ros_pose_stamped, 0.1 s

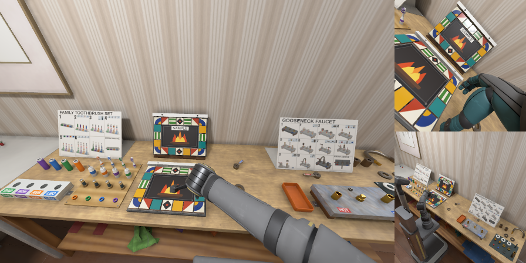R 339 182 149, 0 1 -100, 100 -1 0, 70, tips 13 -2 104, 18 81 105, 3 80 105. Base. Camera 27 165 615, 83 6 -55, 7 -100 0
pose: {position: {x: 0.3394, y: 0.1817, z: 0.1494}, orientation: {x: -0.710, y: -0.704, z: -0.005, w: 0.002}}
gripper: {position: 0.0701}
thumb: {thumb_x: 0.0125, thumb_y: -0.0023, thumb_z: 0.1043}
index: {index_x: 0.0180, index_y: 0.0807, index_z: 0.1053}
middle: {middle_x: 0.0030, middle_y: 0.0802, middle_z: 0.1053}
base: {forward: 0.0000, left: 0.0000, turn_left: 0.000}

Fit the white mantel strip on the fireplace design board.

pose: {position: {x: 0.3287, y: 0.1749, z: 0.1525}, orientation: {x: -0.710, y: -0.704, z: 0.000, w: 0.003}}
gripper: {position: 0.0702}
thumb: {thumb_x: 0.0127, thumb_y: -0.0019, thumb_z: 0.1043}
index: {index_x: 0.0179, index_y: 0.0809, index_z: 0.1053}
middle: {middle_x: 0.0030, middle_y: 0.0804, middle_z: 0.1053}
base: {forward: 0.0000, left: 0.0001, turn_left: 0.000}
